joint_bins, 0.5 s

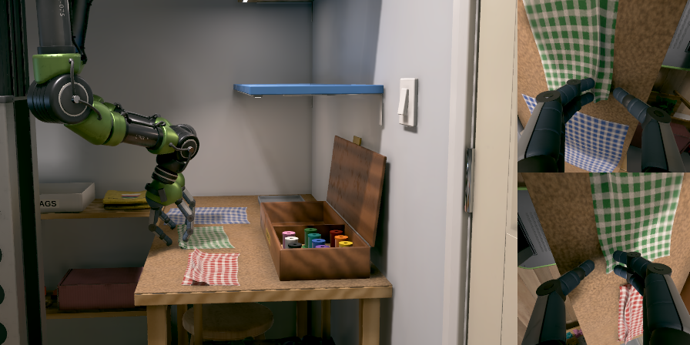R joints -45 -6 83 18 -95 43, 296 6 27, 25 0 -97, 97 1 25, 26, tips 0 -22 145, 12 21 147, -12 21 146. L joints -6 -20 94 3 -100 6, 295 197 26, 25 0 -97, -97 -1 -25, 26, tips 0 22 146, 12 -21 147, -12 -21 147. Torso joints 792. Base. Camera 383 -1587 410, 7 99 -14, 100 -8 -1

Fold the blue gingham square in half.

133 126 149 134 102 131 54 128 128 128 128 128 128 128 128 128 130 129 148 129 97 127 54 128 128 128 128 128 128 128 128 128 128 128 128 128
